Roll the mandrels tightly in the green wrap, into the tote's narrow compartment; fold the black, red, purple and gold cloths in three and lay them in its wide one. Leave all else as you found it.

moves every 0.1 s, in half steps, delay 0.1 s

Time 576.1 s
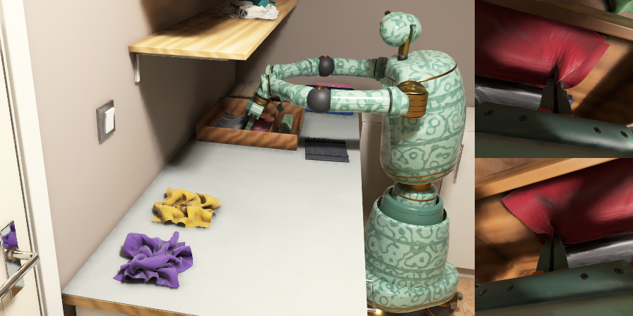C523 R526681787465593508480501402003e605629823 L518681747465593508480501402003e578628682

R500502500 L500502500
R500502500500502500510 L500502500500500500510
R502502502 L500502498
R502500502500500500508 L500500498500500500508
L500498498
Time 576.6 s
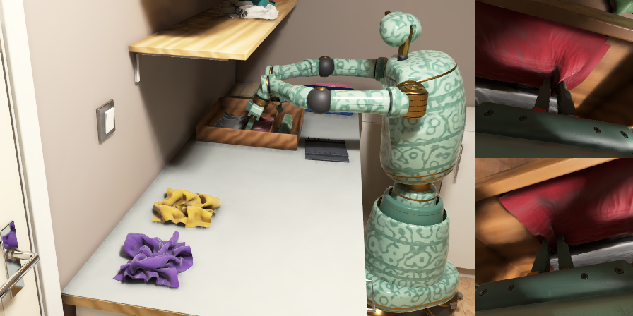C523 R526682787465593508479501402013e605629823 L517681747465593508480501402013e578628682

R500496500500500500507 L500496498500500500507
R500496502
R500498502500500502508 L500496498500500500507
R502500502 L500498498
R502502502 L498496498
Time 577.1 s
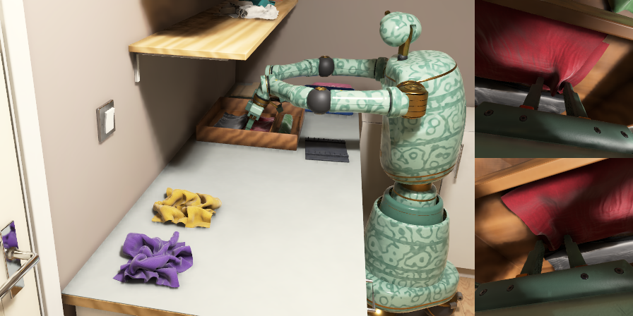C523 R526682788465593508479501402036e605629823 L517681746465593508480501402036e578628682

R500502502
R500502502 L502500500
hold
R502500500
hold
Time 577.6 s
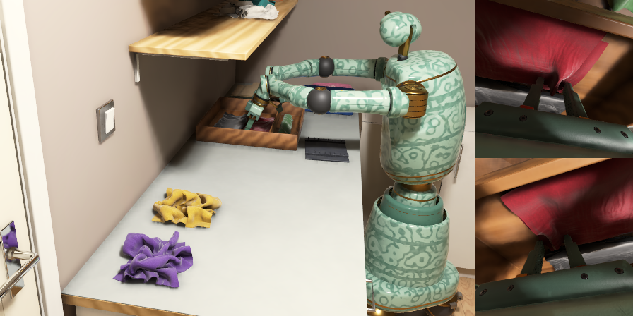C523 R526683788465593508479501402036e605630823 L517681746465593508480501402035e578628682

hold
R502498502 L498498498
R501496506500498498500 L497498493
R502496512 L498498488
R503496517 L499498484
R506498523 L496498475
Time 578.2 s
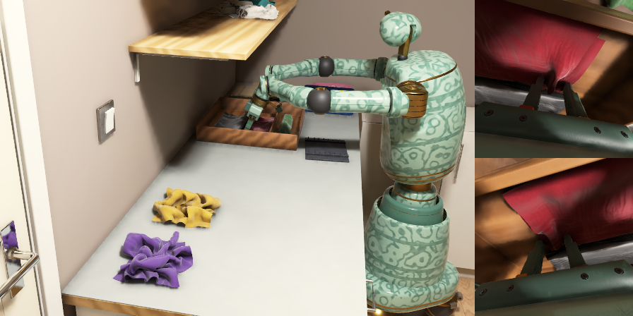C523 R526683789466594508480501402036e605630824 L516681745465593508480501402035e578628681

R507498530 L495500469
R507498532 L495500469
R507498530 L495500471
R506500525 L496500477
R505498517 L499498482500500500503
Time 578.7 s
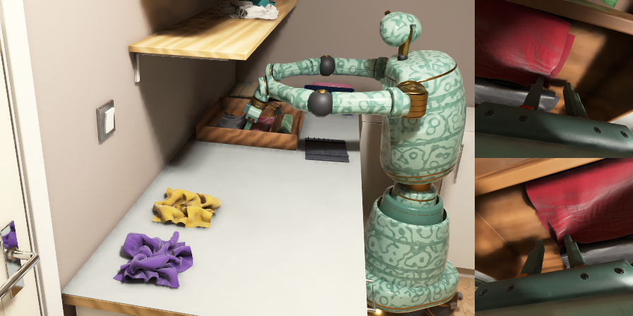C523 R527682796465594508480501402036e608630830 L515681738465593508480501402035e578628675

R509486506 L506486491
R515472496500500498504 L515470494
R524454492 L525454498498500498500
R528444488501500496506 L531444499499500496503
R528446490499500496500 L529446499499500496500
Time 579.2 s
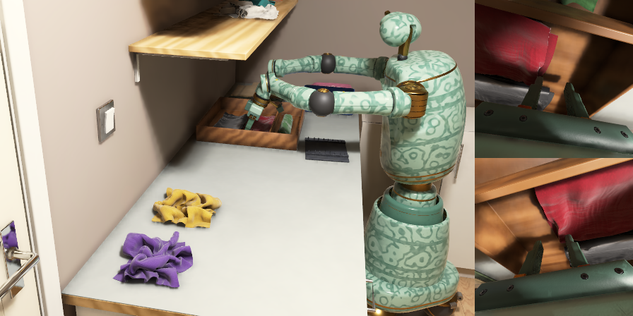C523 R530677798466594508480501402040e609627833 L517676735466594508479501402039e578625671

R522456489 L525456498499500496500
R513474494 L514474500
R504490499500500498500
hold
hold
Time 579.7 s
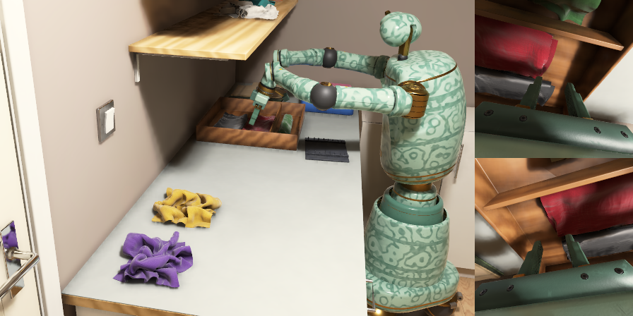C523 R535668796468595507480501402042e610622835 L522667735468594507479501402042e579620669

hold
hold
L502498500
hold
L504498501
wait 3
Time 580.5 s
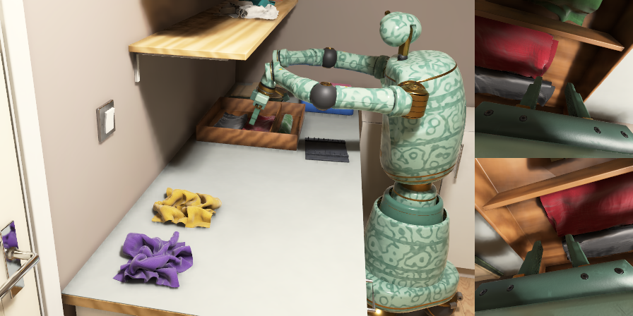C523 R535668796469595507480501402042e610622834 L522667735468594507479501402042e579620669

R508486491499500496500 L517488507501498496500
R515474482497500493500 L534476516499496492500
R520464475498498489500 L549464522498496488500
R522460475498498488500 L555462525496496487500
R518464477498498489500 L549466522496498487500
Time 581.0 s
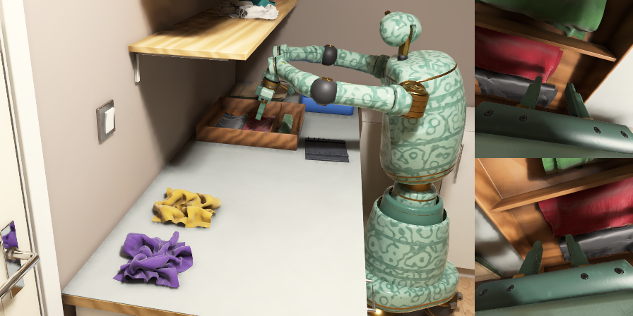C523 R537664793473596506481501402042e609618833 L528662738473596506481501402042e579616671

R515472482497498491500 L538472518498498489500
R510484489 L521484509
hold
hold
hold
L502498500
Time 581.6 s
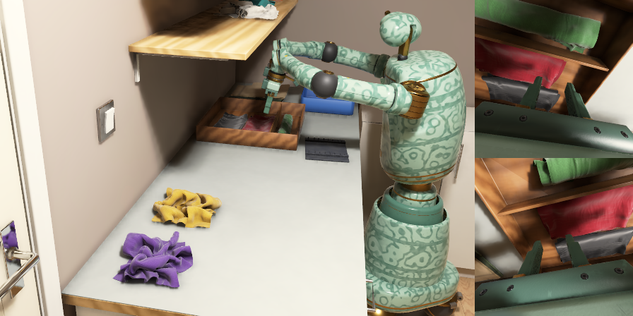C523 R540658789479598504482500402042e608614830 L536657741479598504483501402042e579611674

hold
hold
R502500502
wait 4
B500504500
B500509500
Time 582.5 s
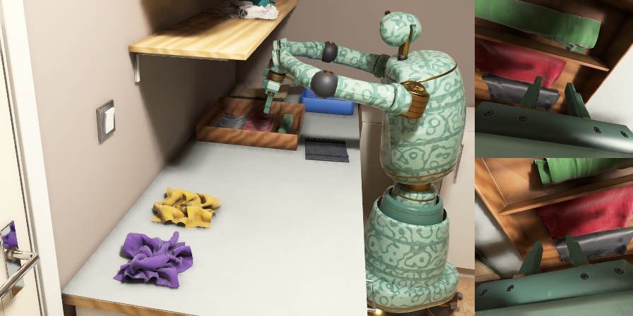C523 R540658790479598504482500402042e608614830 L536657742479598504483501402042e579611674

B500514500
R501498496 B501518500
B501523500
B501528500
B501532500
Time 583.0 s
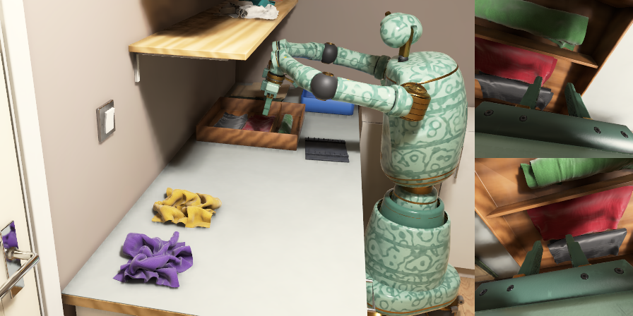C523 R538658782479598504482500402042e607614822 L535657734479598504483500402042e578611666

B501536500
B501540499
B501545499
B501548500
B501552500
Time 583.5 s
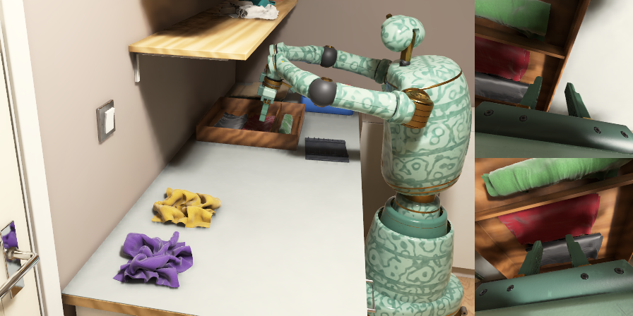C523 R535658765479598504482500402042e603614803 L531657717479598504482500402042e574611647

B502555500
B502559500
B502561500
B502564499
B502567499
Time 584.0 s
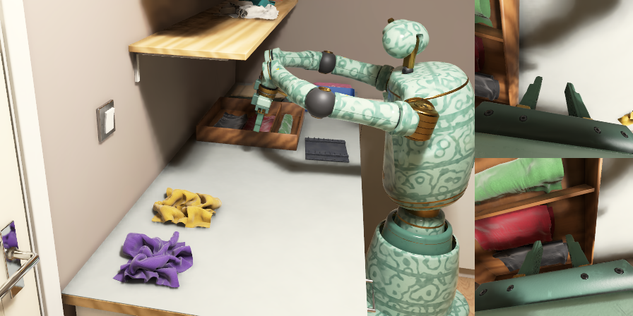C523 R528658733479598504482500402042e596614773 L524657685479598504482501402042e567611617

B501569500
B501570500
B502572500
B503574499
B502575499
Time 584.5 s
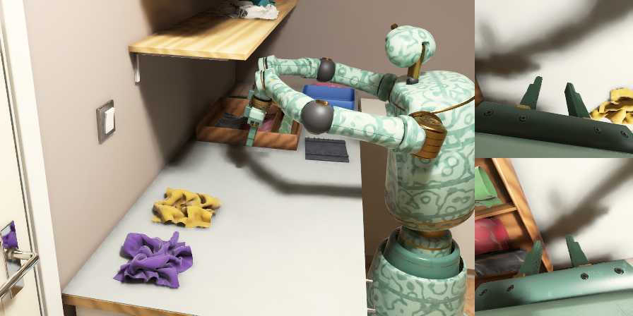C523 R521658701479598504482500402042e589614737 L517657653479598504482501402042e559611581

B502576500
B502576500
B502576500
B502576500
B502575500
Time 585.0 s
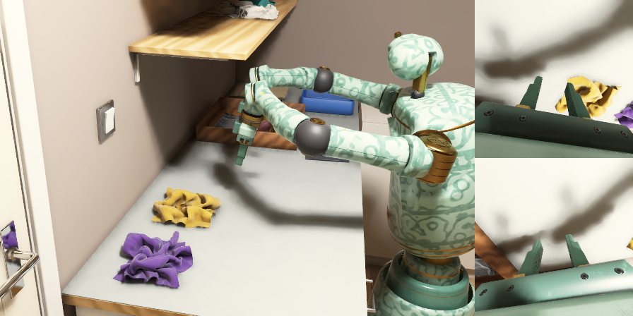C523 R512658657479598504481500402042e580614698 L508657609479598504482501402042e551611542

B502575499
B502574499
B502572500
B502570500
B502569500
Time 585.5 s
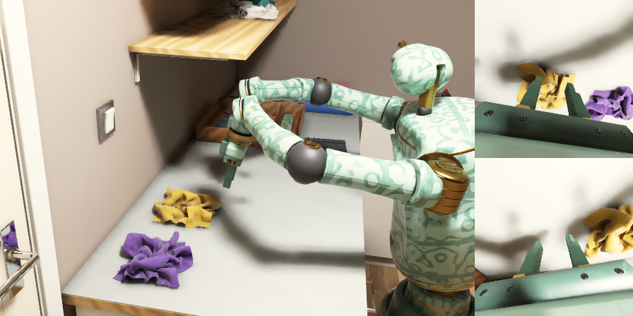C523 R504658622479598504481500402042e572614659 L500657574479598504482501402042e542611503

B502567499
B502564499
B502562500
B501558500
B501556500
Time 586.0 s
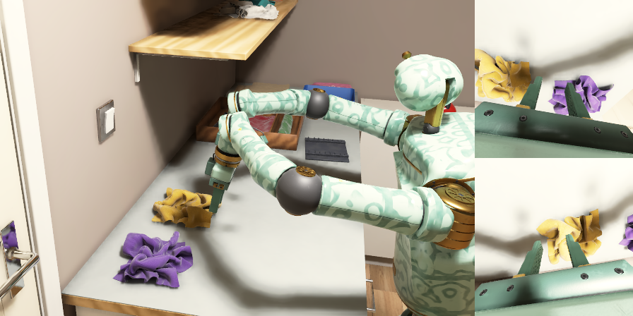C523 R497658587479598504481500402042e565614624 L492657539479598504482501402042e534611469

B501552500
B502549500
B502545500
B501541500
B501537500
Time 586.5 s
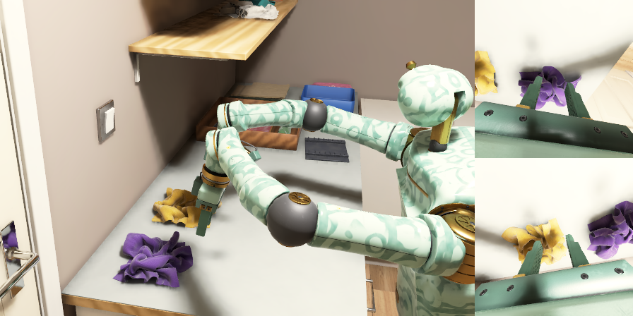C523 R490658557479598504481500402042e559614597 L486657509479598504482501402042e529611442

B501532499
B501528499
B500524500
B500519500
B500514500
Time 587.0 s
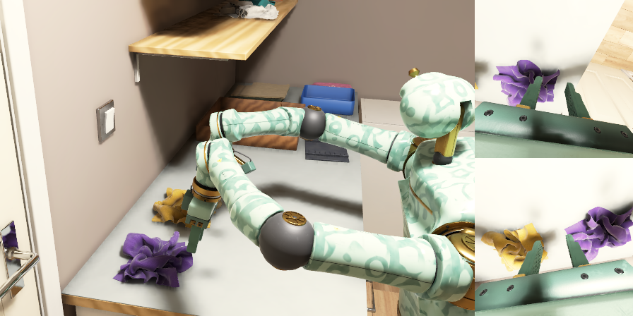C523 R487658542479598504481500402042e555614581 L482657495479598504482501402042e525611425

B501510500
hold
hold
hold
hold
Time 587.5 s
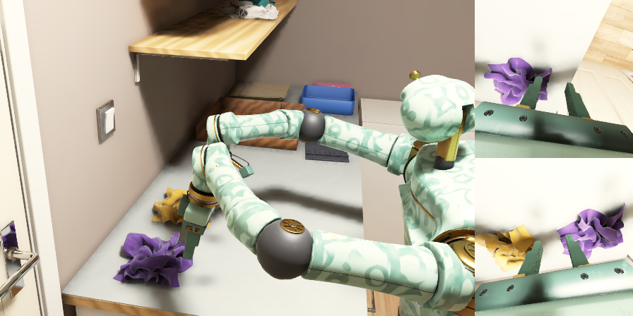C523 R485658537479598504481500402042e554614577 L481657489480598504482501402042e524611421

hold
hold
hold
R496510497500496498500 L497508504500496498500
R489522494501490494497 L490518509501490494500
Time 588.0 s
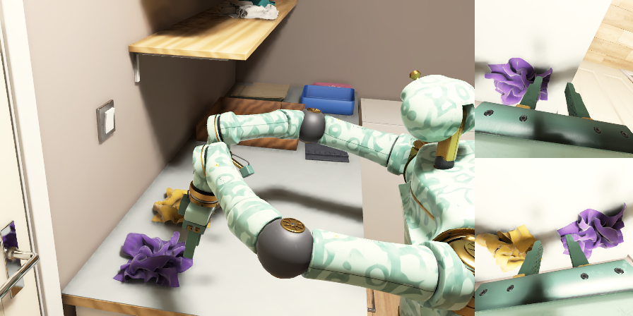C523 R486658537479598504481500402042e554614577 L481657489479598504482501402042e524611421

R481534491501484492500 L486530514499486492500
R479538491501482492500 L483534515499484492500
R478542488501480492500 L481536517500482490500
R476544488502480490500 L481538517502482490500
R476544488502482490500 L481538517502482490500
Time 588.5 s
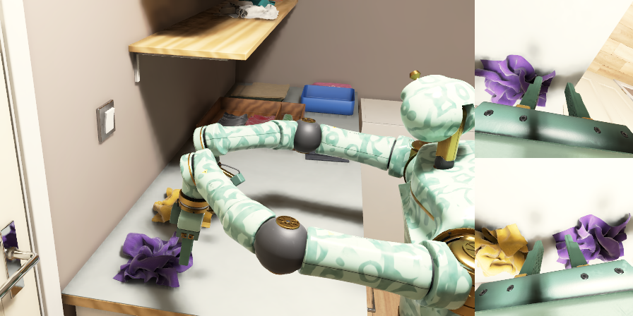C523 R481666535485599503493502400039e550620569 L478664492486599502493501400042e523615430

R480542489501482492497 L483532515501484492500
R485532491501484494500 L486524512499486494500
R489522494501490496500 L490518509499490496500
R494510497500496498500 L495510505500494498500
R498504498500498500500
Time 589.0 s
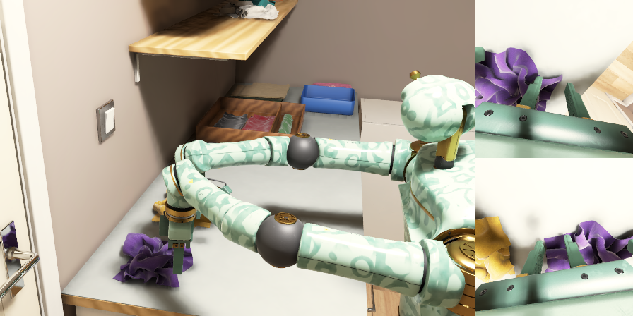C523 R475677532493600502510502401036e547626556 L473673497495600501508501400042e525621442

hold
R502498500
hold
hold
hold
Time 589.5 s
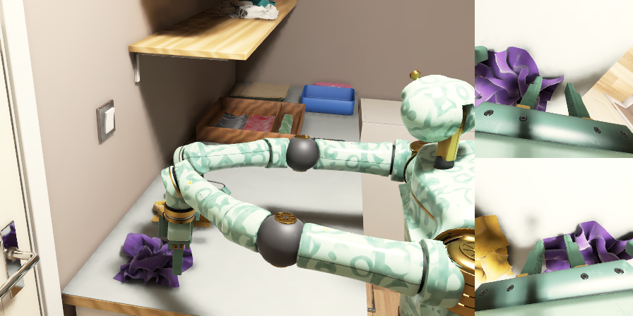C523 R475678532493600502511502401036e547626556 L473674497495600501509502400042e525621443

hold
R500498498
L502498498
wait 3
R500506500500500498500 L498506500
R498516500 L498516500
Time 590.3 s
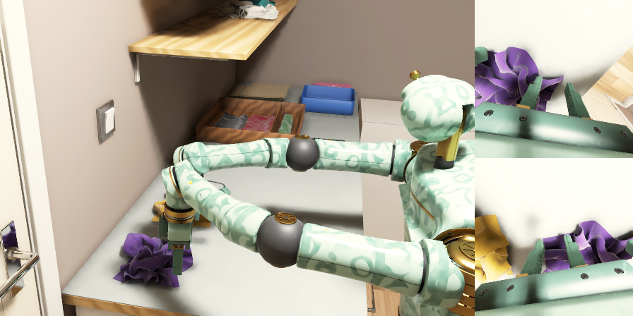C523 R475677532493600502511502401036e546626555 L473674497495600501509502400042e525621442

R496522499498500498500 L498524500500502498500
R494520499498500498500 L496524501498502498500
R492518499 L496524501498500498500
R492514499500500498500 L498524502
R490508498 L498522502500500498500
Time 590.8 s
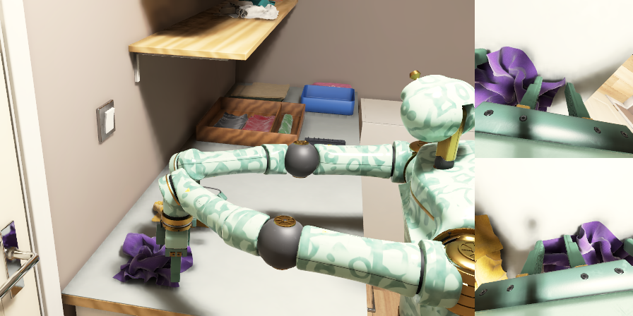C523 R473683532495600501511501401036e546628549 L472679497497600500509501400042e526624446

R496506497500500498500e500492411 L496516501500500498500
R502504500e501492431 L498508500
Re501496472
hold
hold
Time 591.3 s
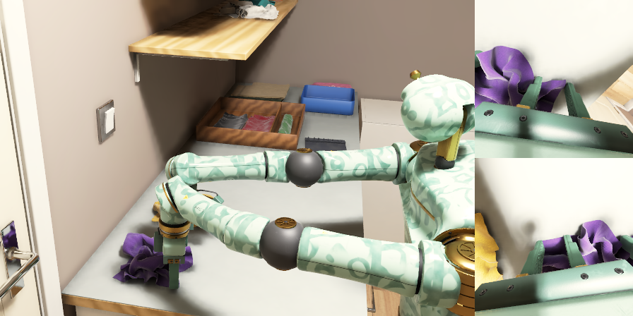C523 R472684532497600501511501401036e546627534 L471683497498600501509501400042e527627449

R502498498500500500500
hold
R496500499500500502500e496508536
R490500500498500510500e496522597 L498498500500500502500
R493500503497500516500 L496498501
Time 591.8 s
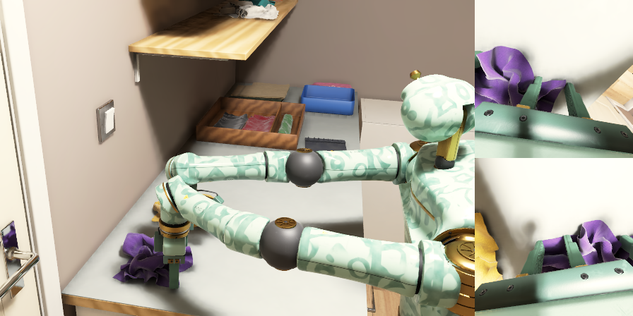C523 R471684532496600501511501401036e546627537 L471683497498600501509501400042e526627449

R496494501495500517500 L498498502500500502500
R502498498496500510500 L500498500
hold
hold
R500498500
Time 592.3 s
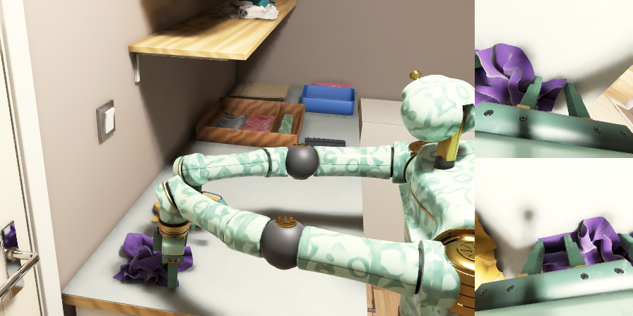C523 R471685532487599499511500401036e547631555 L470683497497600500509501400042e527627449

hold
hold
hold
R502500500 L502500500
R500504500 L502504500
R500506500 L500506500
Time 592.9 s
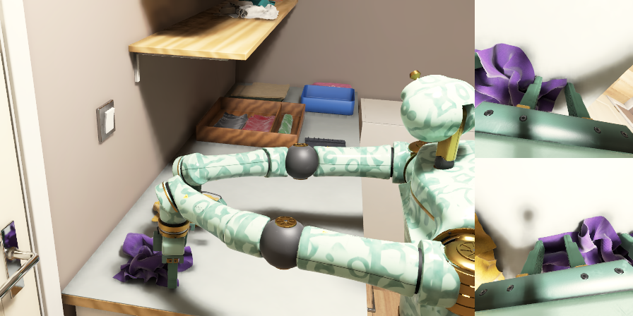C523 R470685532487599498511500401036e547631555 L470683497497600500509501400042e527627449

R500504498 L500506500
R500506500 L500504500
L500504498
L500506500
R500506498500500500496 L500506500500500500495
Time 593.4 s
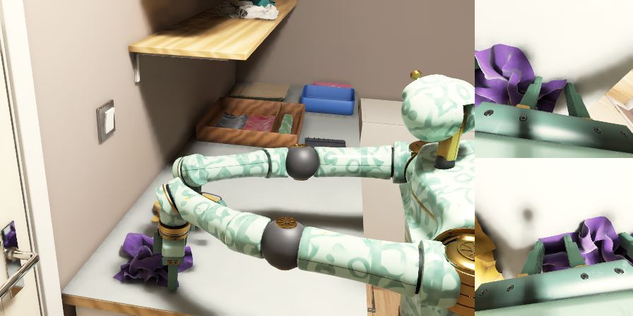C523 R470685532487599498511500401036e547632554 L470685497497600501509501400042e527627450

hold
hold
hold
hold
hold
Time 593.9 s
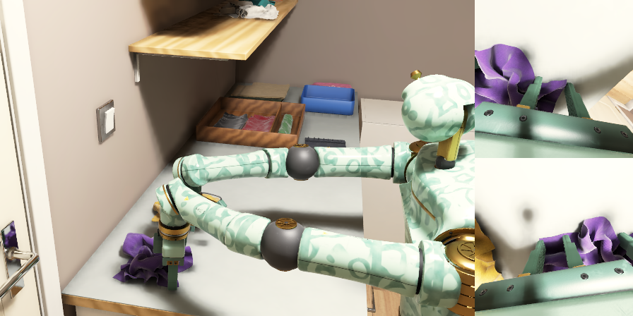C523 R470685532486599498511500401032e547632554 L470685497496600501509502400042e527628449

R500508502500500500496 L501506496498500500495
R500506502
R500506502502500500495 L501504496498500500495
hold
R500506502502500500495 L501506496498500500495
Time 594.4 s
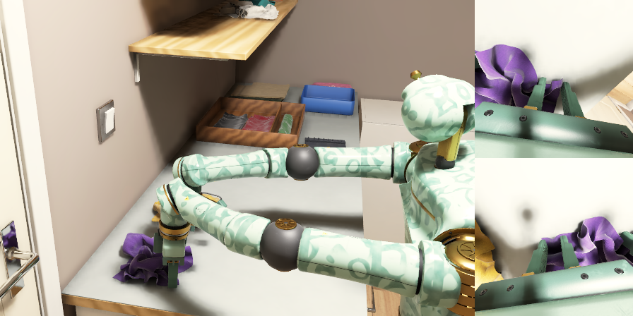C523 R470685532486599498511500401024e547632554 L470685498496600502509502400028e527628449

R500506502500500500500
R500506502500500500496 L501506496498500498495
hold
R500508502502500500495 L501506496498500500494
hold
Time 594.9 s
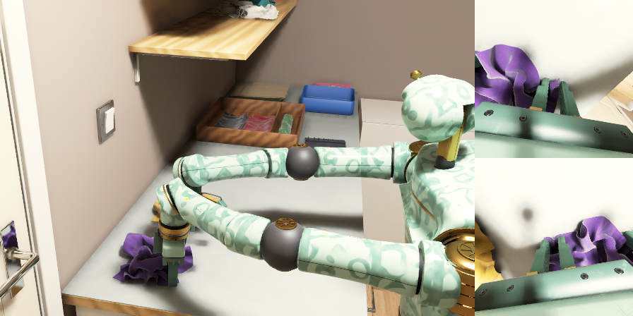C523 R470685531486599498511499401016e547632554 L470685498497600502509502400019e527628449

R502506502500500500497 L499506494498498500496
hold
R500508502 L499506496496500499497
hold
R500508502502500498497 L501506496
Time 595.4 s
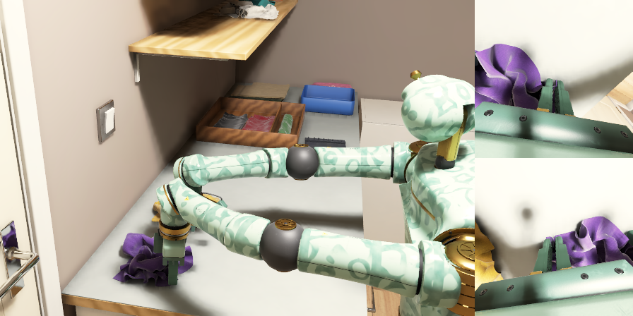C523 R470685531486599498511499401009e547632555 L470685498496600502509502400007e527628449

hold
R501508504502500500497 L501508496498500498497
R501506504500500500500
L501506496
R500508502502500498504
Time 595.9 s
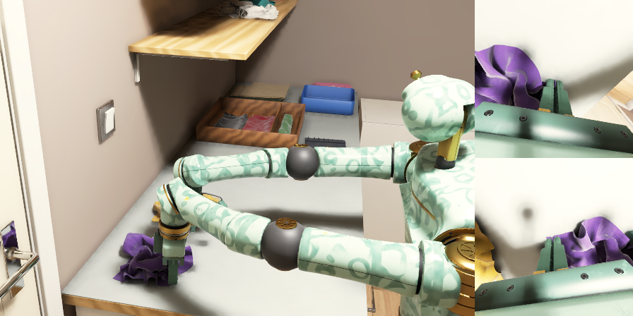C523 R470685531486599498511500401002e547632555 L470685498496600501509502400004e527628450

hold
hold
R499508504500500500500
hold
hold
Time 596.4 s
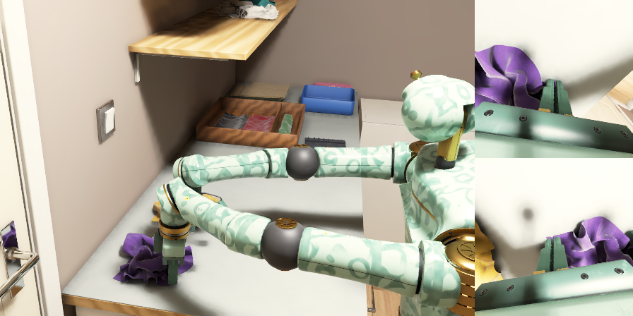C523 R470685531486599498511500401002e547632554 L470684498496600501509502400004e527628449

R503490509504502501500 L502488490500500502500
R506472513506502501500 L504470487499500504500
R511450510506504501500 L507452481499500506500
R517438509506504503500 L513438482501502506500
R521434506505502505500 L520432477501502508497
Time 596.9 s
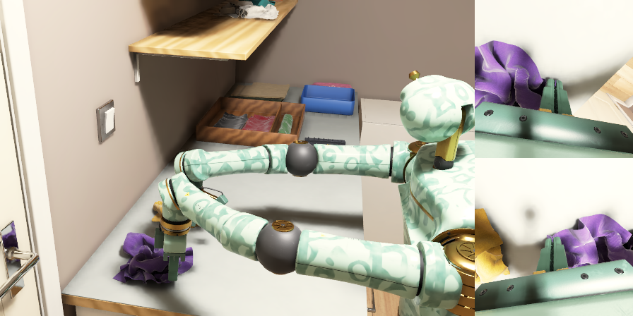C523 R471680533485599501509503400002e547629558 L470679495493600501508501400003e525624442

R526432502503502507500 L527432474502500511500
R535428496503502509500 L539428470504500515500
R543422495502502512500 L550422466503500517504
R548422494502502512500 L555424462503500517500
R546430493500500510500 L552430466504500515500
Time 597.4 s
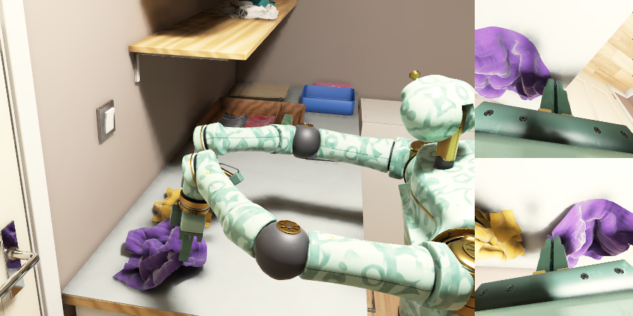C523 R479661533477597505507507400002e550621570 L478660488480598503507505400002e524613422

R538442492501500508500 L545444471502500512500
R530456493501500508500 L536458478501500508500
R519476497 L520476487501500504500
hold
hold
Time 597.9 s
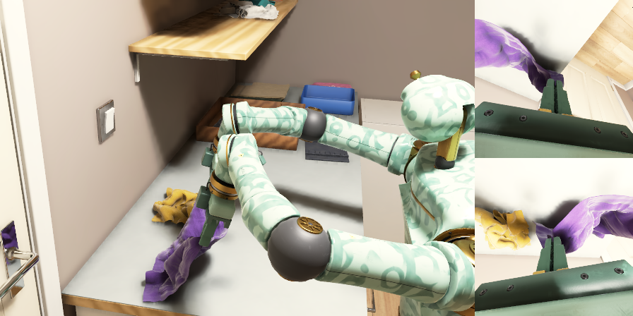C523 R488648532469595506506508401002e554613577 L489646481469595505507508401002e527604409

hold
hold
hold
hold
hold
hold
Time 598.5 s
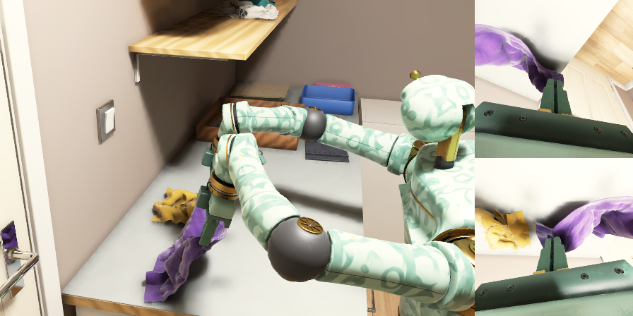C523 R488648532470595506506508401002e555613577 L488647481470595505507508401002e527604409

R506484501502500502500 L513484494502498502500
R512466502503498507500 L525468486501496504500
R520450503503496509500 L536452480503496507500
R522444504505496509500 L544444477505496509500
R523438506505494509500 L549438474505496509500
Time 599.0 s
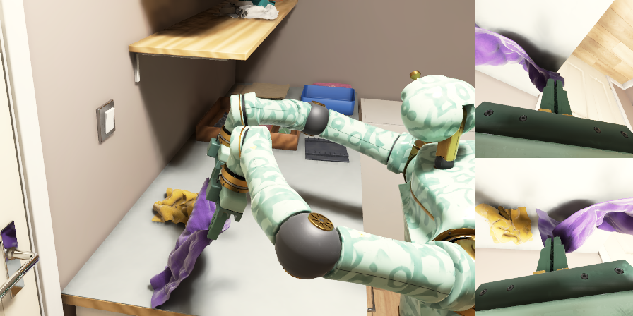C523 R490642532466594507507510401002e556610579 L493641478466594506508509401002e529599405

R526436504505494509500 L549436472505494509500
R523438506504494511500 L547438473505494509500
R521442506505496509500 L542442477503494509500
R518454503503496507500 L533454481501496506500
R512466502501498506500 L525466486501498504500
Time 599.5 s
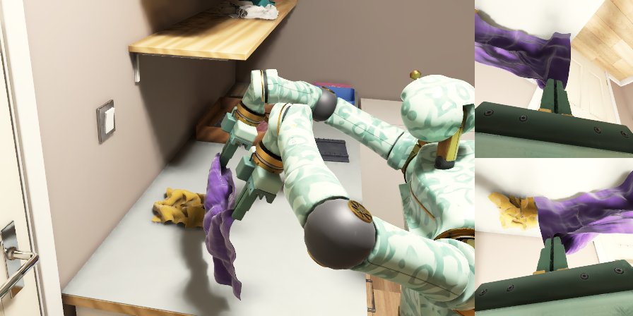C523 R496625534457590509511515402002e561601582 L506623471457590508512515402002e538589396

R506482501 L515482492502498502500
R504492501502500500500
hold
R500500500
hold
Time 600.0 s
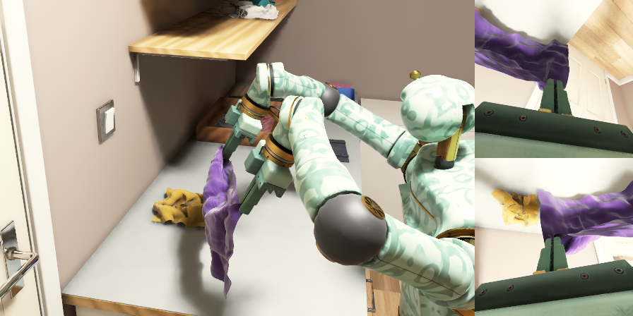C523 R498622534455589509512516402002e562598583 L508620470455589508513515402002e540586394

hold
hold
hold
hold
hold
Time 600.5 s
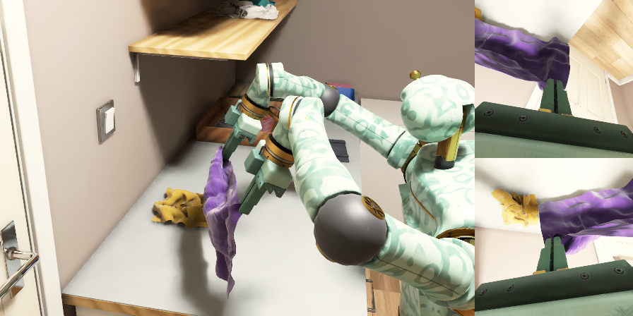C523 R497622534455589509512516402002e562598583 L508620470456589508513515402002e540586394

hold
hold
hold
hold
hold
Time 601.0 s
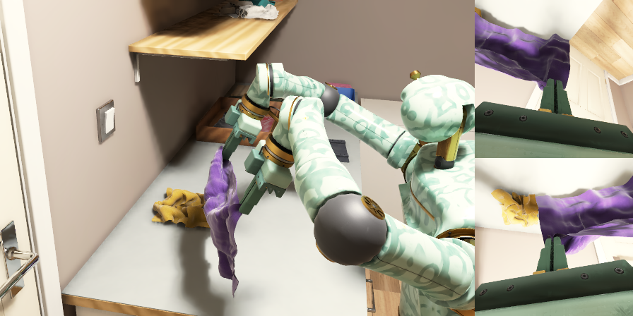C523 R497622534455589509512516402002e562598583 L508620470456589508513515402002e540586394

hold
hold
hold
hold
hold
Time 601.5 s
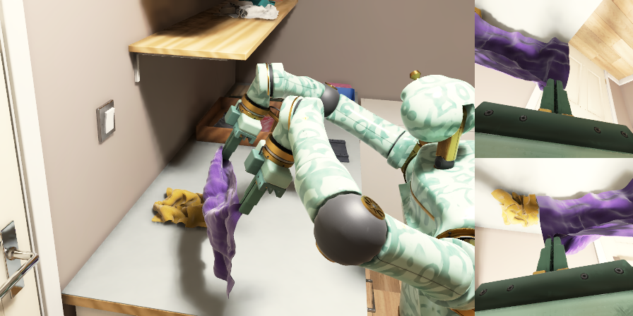C523 R497622534455589509512516402002e562598583 L508620470456589508513515402002e540586394

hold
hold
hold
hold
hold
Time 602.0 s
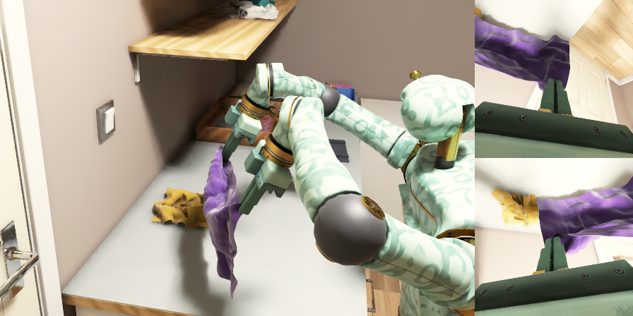C523 R497622534455589509512516402002e562598583 L508620470456589508513515402002e540586394

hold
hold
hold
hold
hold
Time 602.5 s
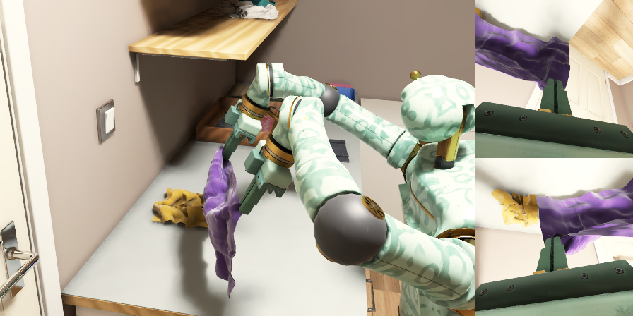C523 R497622534455589509512516402002e562598583 L508620470456589508513515402002e540586394

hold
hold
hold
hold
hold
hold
